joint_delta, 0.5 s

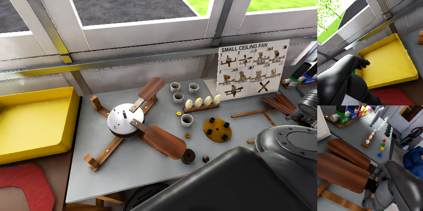R joints 62 109 -115 82 -127 38 -63, 74 -794 64, 8 -2 -100, -28 -96 0, 14, tips 17 25 107, 17 64 109, 6 44 67, -10 40 60, -21 40 54. L joints 121 77 -110 116 76 -67 42, 445 349 326, 0 0 -100, -100 0 0, 96, tips 15 12 123, 21 -106 124, 4 -106 125, -13 -107 122, -28 -104 102. Torso joints 364. Base. Head -28 52. Camera 57 -38 649, 54 -29 -79, -47 -88 0

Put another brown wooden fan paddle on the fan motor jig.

R489636678739473617424486t500508495i503486492m500500497r500501498l500501498 L499499499499499501501500 E501500
